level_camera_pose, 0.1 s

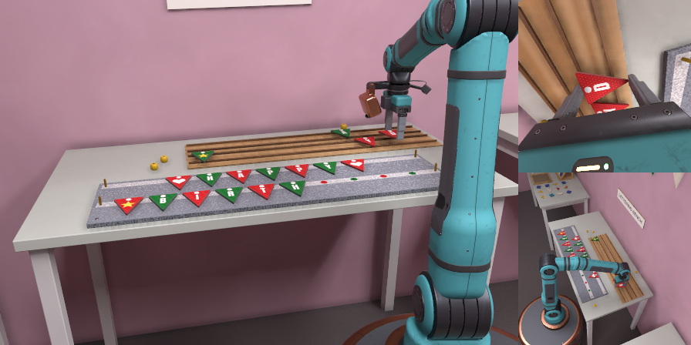R 409 452 1422, 0 100 0, 13 0 -99, 82. Camera 499, -1 38 93, 100 3 0
R602613605500600500513500401082

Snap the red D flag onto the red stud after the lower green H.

R594608594500600500514500401072
